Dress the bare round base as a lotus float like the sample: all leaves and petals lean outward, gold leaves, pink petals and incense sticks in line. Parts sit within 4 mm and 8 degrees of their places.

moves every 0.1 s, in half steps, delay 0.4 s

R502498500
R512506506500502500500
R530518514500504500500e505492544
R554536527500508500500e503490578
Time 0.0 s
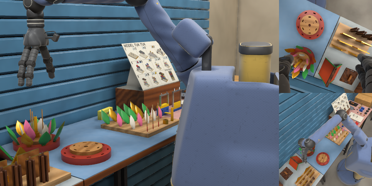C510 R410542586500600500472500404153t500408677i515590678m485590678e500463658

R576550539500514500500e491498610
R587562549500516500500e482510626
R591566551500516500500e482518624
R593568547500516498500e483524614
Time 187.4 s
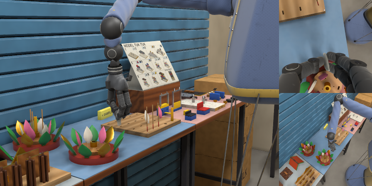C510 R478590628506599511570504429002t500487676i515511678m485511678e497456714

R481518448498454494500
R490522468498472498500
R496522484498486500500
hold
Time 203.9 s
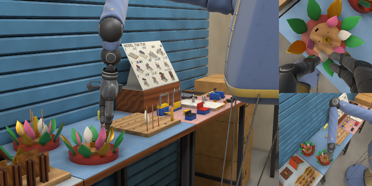C510 R470589607491599512488486598023t500476677i515522678m485522678e484447682

R535496600486564494500e592520635
R537498602488566494500e600524631
R537498604488566492500e608524623
R539500604488564490500e617524619
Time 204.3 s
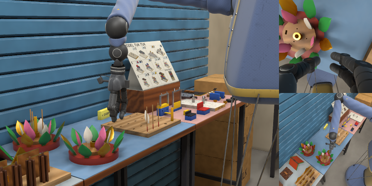C510 R477589629495600504536498593023t500476677i515522678m485522678e498451714

R537498606490566490500e623524611
R539500608490568488500e629526600
R539500612490570484500e635526592
R541506616490572482500e637534580
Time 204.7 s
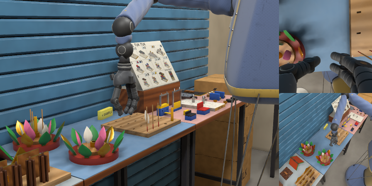C510 R485589651499600495575504566023t500476677i515522678m485522678e519455741

R541514620492574480500e637536572
R541520622492574478500e629532558
R541524622494574478500e623528549
R539522608496566478500
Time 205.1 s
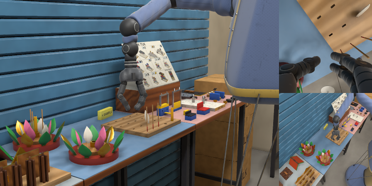C510 R494590674504599485598499520024t500476677i515522678m485522678e547460763

R535520590496556480500
R523522564498540484500
R514526538500524490500
R506518514502510496500
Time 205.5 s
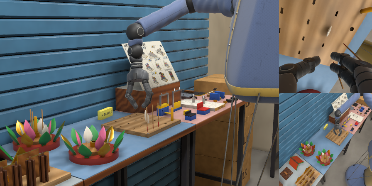C510 R503594700508597475593483467024t500476677i515522678m485522678e575466776

R502506502
hold
R502496498
hold
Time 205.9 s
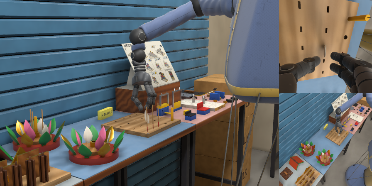C510 R508600713511595470579473444024t500476677i515522678m485522678e587471779

hold
R500496498
hold
hold
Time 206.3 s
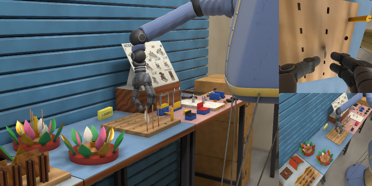C510 R508600713511595471579474444024t500476677i515522678m485522678e587471779

hold
R504510496t500502500i500499500
R506524494t500505498i500496499m500497499
R510534492t500504500i500496500m500497500
R510540492500500498500t500503499i500498499m500498500
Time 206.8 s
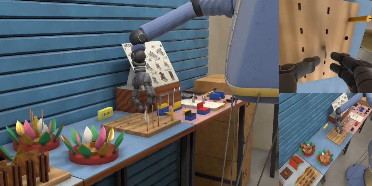C510 R507600713511595471579474444024t500476677i515522678m485522678e587471779

R510536492t500506498i500496498m500496499
R510528492t500505500i500495500m500496500
R506514494t500503501i500497501
Rt500502501i500498501m500497501e510516502
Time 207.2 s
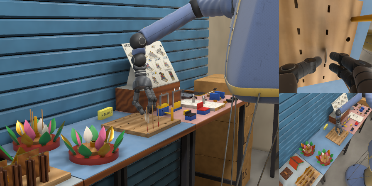C510 R509606712511595471579474444017t500480676i515519678m485520678e586473779

Rt500504500i500496500m500496500
Rt500505500i500495500m500495500
Ri500495500m500495500
Rt500501500i500499500m500499500
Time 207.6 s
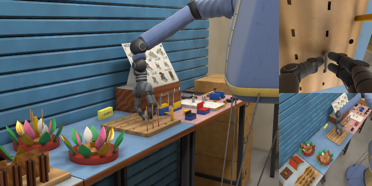C510 R510612711512595471579473444009t500484676i515515678m485516678e583475778

R502496498t500505497i500495497m500496498
R502490498t500511495i500492496m500493496
R502482498t500513493i500489495m500491495
R502472498i500490496m500491496
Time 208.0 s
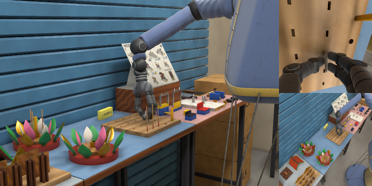C510 R510611711512595471579473444004t500487677i515513679m485513679e584476778

R502464496
R496450486500496502500t500512495i500489496
R486436470500490502500
R469428440500478502500
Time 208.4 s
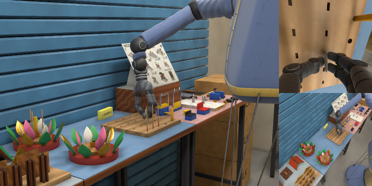C510 R510609711512595471579473444002t500488676i515512678m485512677e585475779

R455426415500466504500
R449426401500460504500e396462465
R447426397500460504500e389458457
R447430395500460504500e389458453
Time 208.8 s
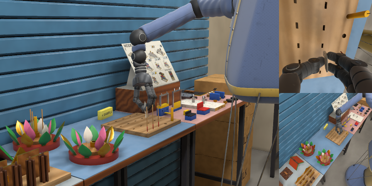C510 R506596705512595472583475451001t500488676i515512678m485512677e582472778

R447438393500458504500e383460441
R445454389498456504500e377466429
R441470385496454504500e377472421
R439484381496454502500e373480410
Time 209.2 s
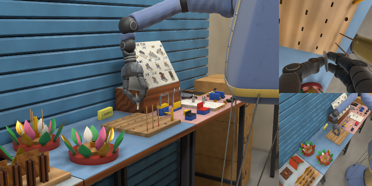C510 R496583687516596476594478474001t500488676i515512678m485512677e565465772

R437494381496454502500e375488398
R439498379496452504500e385492395
R441502381494454504500e395490389
R441508383494454502500e399498381
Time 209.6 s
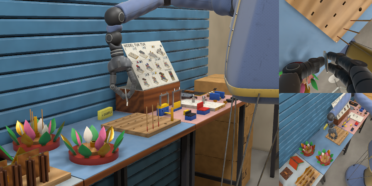C510 R484575664520596481598480506001t500488676i515512678m485512677e539457758

R441518383494454502500e404508377
R443536385494456500500e410516371
R443548389494458500500
R445556393494458500500
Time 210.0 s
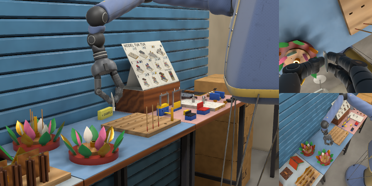C510 R468576636526596487588482544001t500488676i515512678m485512677e507453728

R447560399494460502500
R453556409494464502500
R461548422494470500500
R475540448496480502500
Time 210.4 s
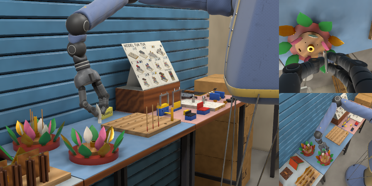C510 R455585612531595492569484571001t500488676i515512678m485512677e488458698

R488536474498490502500
R496520492
R500506498
hold
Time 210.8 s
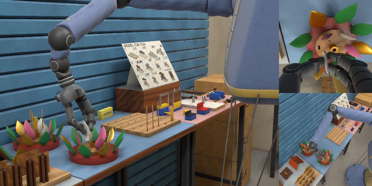C510 R446597596533594495551486585001t500488676i515512678m485512677e480464676

hold
hold
R502506496502500502500
R502514496504500502500
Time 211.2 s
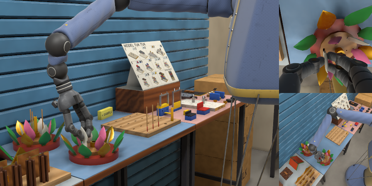C510 R446600595533594495550487586001t500488676i515512678m485512677e479466674

R504514496504500502500
R502508498
R500504502
R500502506502500502500
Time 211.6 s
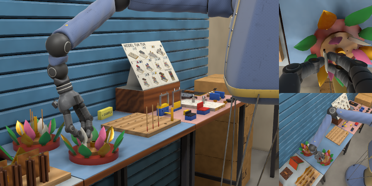C510 R446601595532595496550486585001t500488676i515512678m485512677e479466674

R502500498512500504500
R504504488522500506500
R506508478526500506500
R508508480526500506500e489494414
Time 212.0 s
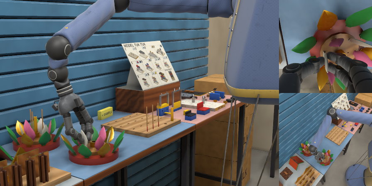C510 R445603595532595498550486585001t500489676i515512678m485512677e479468672

R506504488516500506500
R502498494
hold
hold
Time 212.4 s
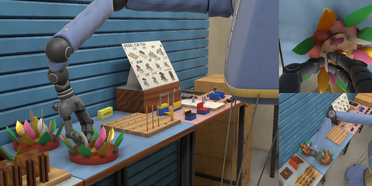C510 R446604593529595511551475582001t500489676i515512678m485512677e477467662

R502502498
R502506496t500509496i500491496m500493498
R502506496t500503499i500497499m500498499
R502504498t500499500i500501500m500501500
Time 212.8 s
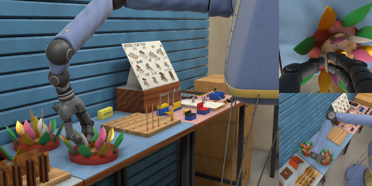C510 R446605593527595516552472581001t500489676i515512678m485512677e476465656

Rt500498500i500502500m500502500
Rt500497500i500503500m500503500
Rt500496500i500504500m500504500
Rt500493500i500506500m500506500
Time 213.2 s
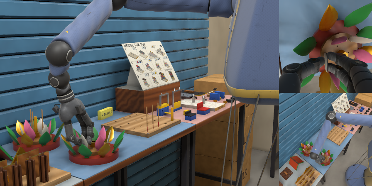C510 R446606592527595516552472581003t500488676i515512678m485513678e476466655

Rm500504500
hold
hold
hold
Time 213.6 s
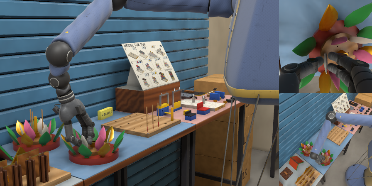C510 R446606593527595516552472581012t500483676i515517678m485517678e476467656

hold
R504498498
hold
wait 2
R500490498
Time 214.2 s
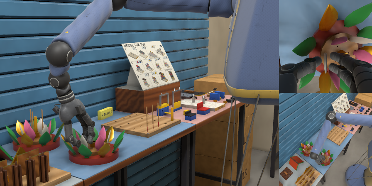C510 R446606593527595516552472581019t500479676i515520678m485520678e476467656

R500482496498500500500
R498468492496500502500
R498458492496500504500
R498452492494500504500
R502452494t500495500i500504500m500505500
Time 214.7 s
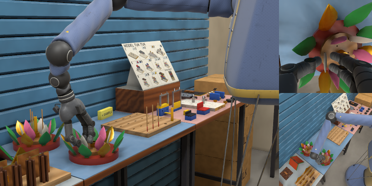C510 R446605592527595515552473581019t500479676i515520678m485520678e476466656

R514448512498508502500
R530444534502516504500i500504500
R553452569504524506500
R571462591504532508500e533476622
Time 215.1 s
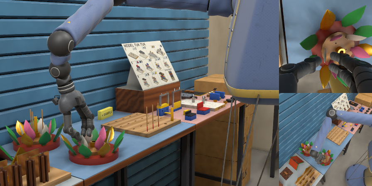C510 R446596591524596512552477582020t500478676i515521678m485520678e477460661

R579470603504536508500e544480635
R579472603504536508500e549470621
R579474601506536506500e553470613
R579476601506536506500e559482613
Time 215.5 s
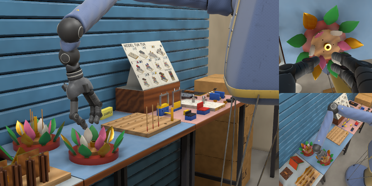C510 R453587601521597510564478574028t500474676i515524678m485524678e481454674

R579484601504538506500e567496619
R581490603504538506500e575500621
R581492605504538506500e581504617
R581496605504536506500e589508615
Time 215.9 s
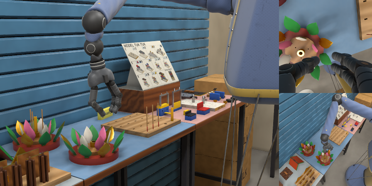C510 R470581623517598508582481554028t500474676i515524678m485525678e492447701

R579498603504536506500e597508613
R579498601504538506500e605514609
R579496599502538506500e617516607
R579500597502536506500e625520602
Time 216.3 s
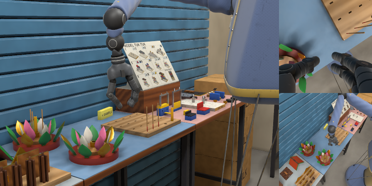C510 R487580646513599506595486528028t500474676i515524678m485525678e508446727

R575504595502534506500e629524592
R571508591502532504500e633530586
R567512587502532504500e635534576
R567516583502530504500e639540568
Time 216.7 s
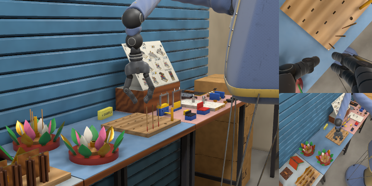C510 R504580668509600504600491501028t500474676i515524678m485525678e531448751

R565520581502530504500e643544560
R563520579500530504500e647548548
R561520577500528504500
R559520575500528504500
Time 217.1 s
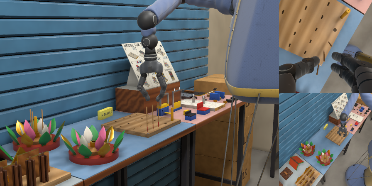C510 R519582687506600502597495477028t500474676i515524678m485525678e560454769

R559520575502528504500
R555522565502524504500
R539528546500516504500
R522526526500510502500
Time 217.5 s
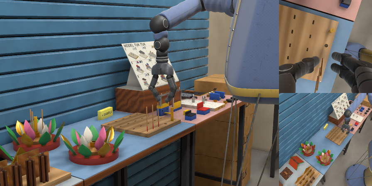C510 R532587705503600500590498457028t500474676i515524678m485525678e591464779

R508514510502504500500
hold
hold
hold
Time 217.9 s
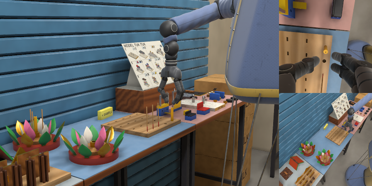C510 R542593717500600499582500443028t500474676i515524678m485525678e619475782

R502508496t500504500i500495500m500496500
R502520496
R502530496t500504500m500496500
R500534496i500498499m500499500e502514498
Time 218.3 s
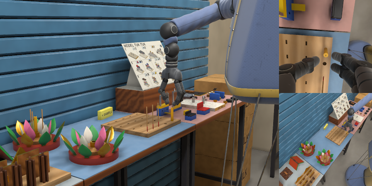C510 R543594718500600500582500442028t500474676i515524678m485525678e621476782

R502530496t500505499i500496499m500496499e504516498
R502524496500502502500t500504500i500495500m500496500e508512500
Re508504500
R502502498t500503501i500496501m500497501
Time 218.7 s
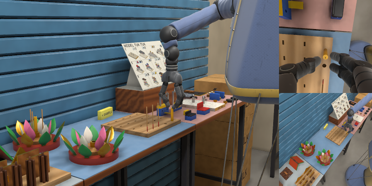C510 R542601718501600500582500442020t500478676i515520678m485521678e618476782

Rt500503500i500495500m500496500
Rt500504500i500495500m500495500
Rt500499500i500499499m500495500
Rt500499500m500495500
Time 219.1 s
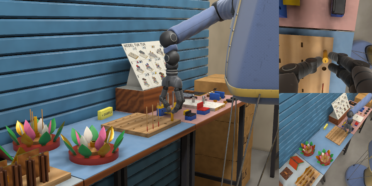C510 R543604718500600500581500442012t500482676i515516678m485517678e617478782

Ri500500499m500495500
Rm500495500
Rt500504499i500497499m500499499
Rt500507497i500494498m500498498
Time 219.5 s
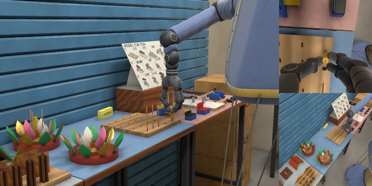C510 R542604718500600500581500442008t500483677i515514679m485512678e618478782

Rt500510496i500492497m500496497
Ri500492497
Ri500491497
hold
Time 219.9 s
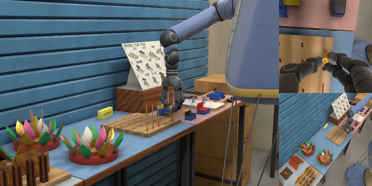C510 R542604718500600500581500442005t500484676i515514678m485508678e618478782

Rt500506498
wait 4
R500496496
hold
hold
hold
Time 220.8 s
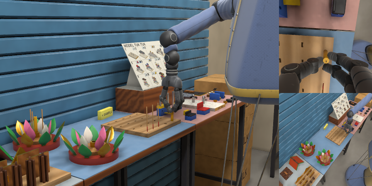C510 R542604718500600500581500442000t500486676i515514678m485504675e618478782

R502488498
R502478498
R502470498
R500462496
R498444492500498498500i500490496m500499500
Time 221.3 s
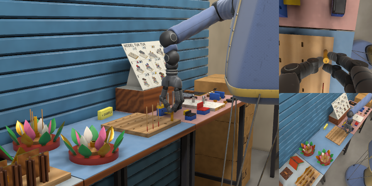C510 R542604717500600500581500442000t500486676i515514678m485504675e617478782

R492422486
R482398472500496498500
R472386460498492498500
R467400456498492498500
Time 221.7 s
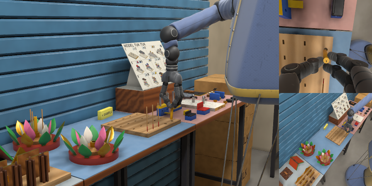C510 R542597717500600500581500442000t500486676i515514678m485504675e620477782

R469424458498492498500e452460497
R469436458498492498500e446452493
R457442445498490498500e428444493
R441452421496486496500e392442483
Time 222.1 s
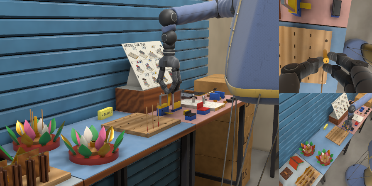C510 R537576712500600499584500445000t500486676i515514678m485503675e616474782

R427466403494482496500e368444472
R421486397492480498500e368456462
R419496395492480500500e371460456
R421498393492480500500
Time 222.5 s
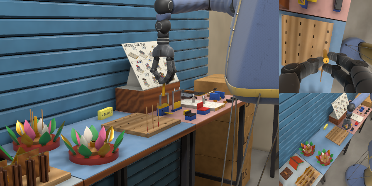C510 R529564701501600497587498451000t500486676i515514678m485503675e602463781

R419496393490478500500
R419498391490478500500e385488439
R417500391490480500500e389486433
R417500391490480502500
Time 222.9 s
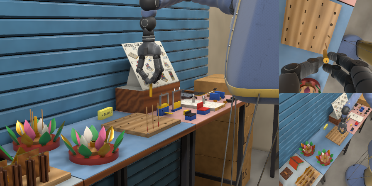C510 R512561680504600494593494464000t500486676i515514678m485503675e571451772

R417506393490480502500i500489496
R419516393492480502500
R419530395492480502500e407520425
R421544399490482504500e415532423
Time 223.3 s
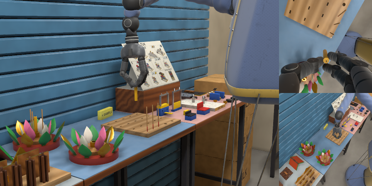C510 R491561655506599488598492481000t500486676i515514678m485503675e537445754

R423556403490482504500e421542425
R427562405492482504500e425548425
R431562409492484504500e431550423
R435560417492486504500e441550429
